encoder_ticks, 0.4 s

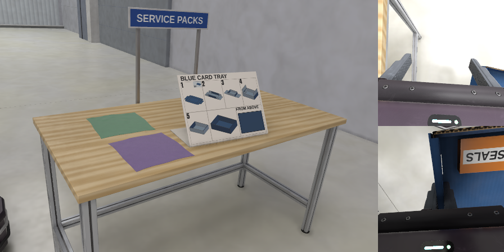R joints -7 1 -13 110 -2 -102 -157, 401 -143 74, 0 0 -100, 14 99 0, 9. L joints 7 -3 -5 109 45 -84 -41, 550 238 174, 50 0 -87, 0 -100 0, 109. Torso joints 845. Base. Camera 1697 323 533, -77 52 -37, 53 84 7
1966,2060,1899,3296,2021,882,266,9,2125,2018,1992,3284,2560,1097,1576,109,845,0,0,2048

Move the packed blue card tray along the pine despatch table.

1961,2053,1906,3301,2021,883,258,0,2122,2019,1991,3287,2561,1096,1576,109,846,80,-11,2174
